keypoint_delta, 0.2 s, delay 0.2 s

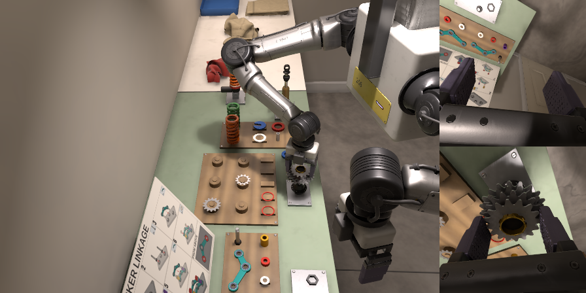R 210 926 973, 1 100 0, 92 0 -40, 68. L 203 607 424, 0 100 0, 19 0 -98, 94. Base. Camera 1040, -4 64 77, 100 6 0

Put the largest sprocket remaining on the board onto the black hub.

R500506501511500493489500503 L500500500 B500500500
